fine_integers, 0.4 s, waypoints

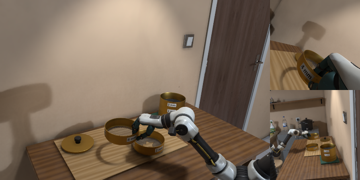R 609 -242 130, 49 3 -87, 87 2 49, 1, tips 15 35 124, 21 52 125, 4 50 124, -13 50 122, -28 64 109. Base. Camera 356 546 654, 30 -88 -36, -94 -34 6
60945,-24181,12953,19148,19675,5323,129,1522,3470,12418,2093,5236,12549,402,4962,12393,-1281,5042,12204,-2807,6426,10942,0,0,0

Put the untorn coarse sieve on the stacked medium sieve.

58094,-38294,17434,22701,14888,4113,0,1612,4946,11946,2034,4519,12289,405,4909,12362,-1235,4696,12072,-2778,6394,10936,-1,-4,4
